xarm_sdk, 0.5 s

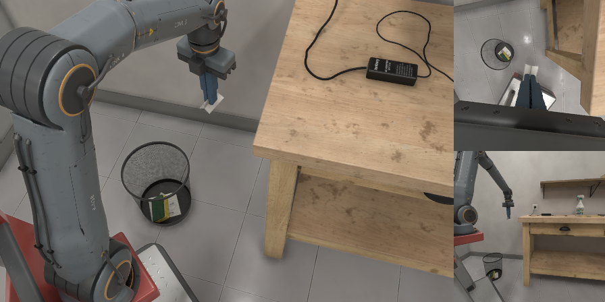R 551 234 786, -1 -1 -100, 36 -93 1, 2. Camera 195 -407 1660, 28 47 -84, 82 -57 -4
arm.set_servo_cartesian([551.1, 233.8, 786.4, 179.6, 0.6, 21.3])
arm.set_gripper_position(11)

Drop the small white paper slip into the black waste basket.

arm.set_servo_cartesian([518.3, 289.2, 678.5, 179.9, 0.4, 21.3])
arm.set_gripper_position(17)
